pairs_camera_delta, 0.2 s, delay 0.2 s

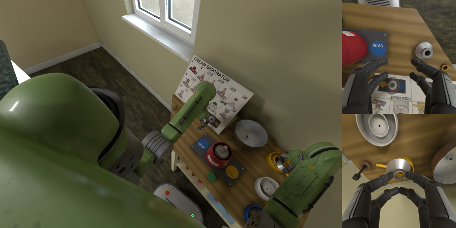R 566 233 648, 31 39 86, -45 -74 50, 23, tips 18 -19 147, 18 21 147, -18 6 142, -18 -6 142. L 148 46 787, 1 57 82, -69 -59 42, 50, tips 18 34 147, 18 -33 147, -18 -33 146, -18 33 147. Base. Camera 1586, 0 -56 -83

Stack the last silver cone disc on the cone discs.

R: position x=-100 y=-40 z=-6 rotation rx=-0.5 ry=-6.0 rz=-7.8 grip=-15 thumb thumb_x=+0 thumb_y=+16 thumb_z=-7 index index_x=+0 index_y=-24 index_z=-10 middle middle_x=+0 middle_y=-8 middle_z=-4 ring ring_x=+0 ring_y=+8 ring_z=-4 | L: position x=-61 y=-33 z=+73 rotation rx=+0.3 ry=-1.5 rz=-1.5 grip=+1 thumb thumb_x=+0 thumb_y=+0 thumb_z=+0 index index_x=+0 index_y=-1 index_z=+0 middle middle_x=+0 middle_y=+0 middle_z=+0 ring ring_x=+0 ring_y=+0 ring_z=+0 | base forward=+0 left=+0 turn_left=+0.0
